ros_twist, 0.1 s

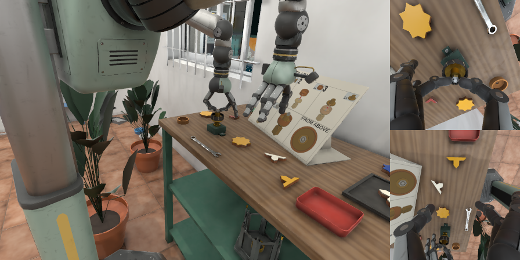R 433 -265 194, 0 0 -100, -100 1 0, 80, tips 0 -50 145, 23 102 129, 0 48 147, -23 102 129. L 519 28 96, 0 0 -100, -66 75 0, 11, tips 0 15 129, 23 -77 145, 0 -13 130, -23 -77 145. Base. Camera -138 -559 401, 61 68 -41, 75 -66 4

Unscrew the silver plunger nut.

right_twist: {linear: {x: 0.000, y: 0.000, z: 0.000}, angular: {x: 0.00, y: 0.00, z: 0.00}}
right_gripper: {position: 0.079}
right_thumb: {thumb_x: 0.000, thumb_y: 0.000, thumb_z: 0.000}
right_index: {index_x: 0.000, index_y: 0.000, index_z: 0.000}
right_middle: {middle_x: 0.000, middle_y: 0.000, middle_z: 0.000}
right_ring: {ring_x: 0.000, ring_y: 0.000, ring_z: 0.000}
left_twist: {linear: {x: -0.004, y: -0.002, z: 0.005}, angular: {x: 0.02, y: -0.08, z: -2.09}}
left_gripper: {position: 0.019}
left_thumb: {thumb_x: 0.000, thumb_y: 0.000, thumb_z: 0.000}
left_index: {index_x: 0.000, index_y: 0.000, index_z: 0.000}
left_middle: {middle_x: 0.000, middle_y: 0.000, middle_z: 0.000}
left_ring: {ring_x: 0.000, ring_y: 0.000, ring_z: 0.000}
cmd_vel: {linear: {x: 0.000, y: 0.000}, angular: {z: 0.00}}
